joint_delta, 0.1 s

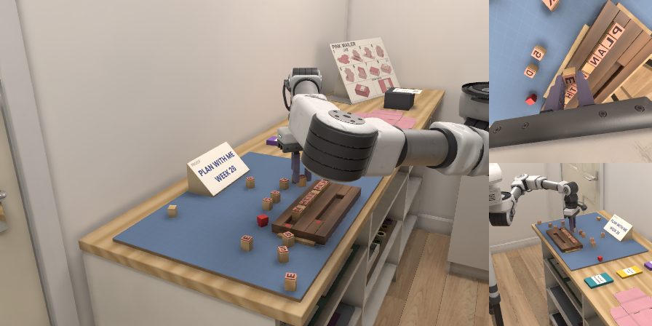R joints -60 99 80 126 77 91 -20, 619 -34 88, 1 -1 -100, -74 -67 0, 19. Torso joints 586. Base. Camera 286 883 498, 44 -82 -36, -89 -46 -2

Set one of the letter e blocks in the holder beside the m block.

R408463478522512539798481 T499
